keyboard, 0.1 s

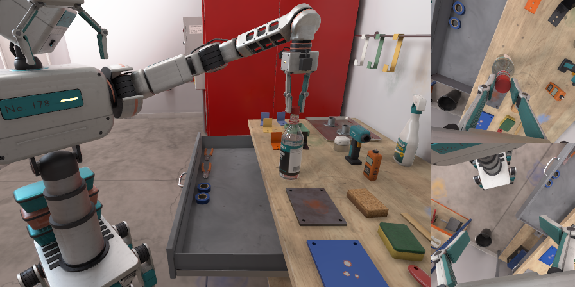R -340 44 620, 0 100 0, 73 0 68, 144. L 264 229 843, 0 100 -1, 98 0 19, 33. Camera 650, -1 39 92, 100 3 0

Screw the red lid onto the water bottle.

L> f2 x33
